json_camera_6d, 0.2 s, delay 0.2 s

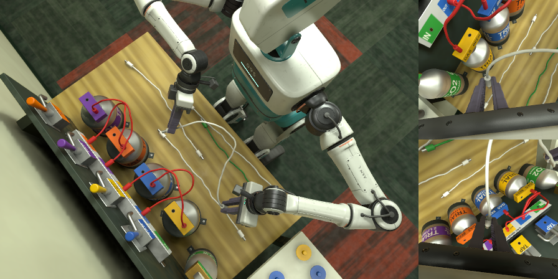R -127 -41 1069, -33 70 63, 10 69 -72, 16. L 57 233 1086, -47 25 85, 22 -90 38, 16. Base. Camera 1354, 0 -23 -97
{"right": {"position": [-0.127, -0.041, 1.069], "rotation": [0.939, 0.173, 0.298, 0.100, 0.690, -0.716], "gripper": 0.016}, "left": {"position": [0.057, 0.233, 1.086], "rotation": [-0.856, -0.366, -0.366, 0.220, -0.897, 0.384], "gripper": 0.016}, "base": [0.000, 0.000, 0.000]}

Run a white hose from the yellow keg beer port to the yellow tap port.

{"right": {"position": [-0.191, 0.012, 1.020], "rotation": [0.938, -0.007, 0.347, 0.301, 0.512, -0.804], "gripper": 0.000}, "left": {"position": [-0.009, 0.230, 1.056], "rotation": [-0.729, -0.267, -0.630, 0.066, -0.944, 0.323], "gripper": 0.000}, "base": [0.000, 0.000, 0.000]}
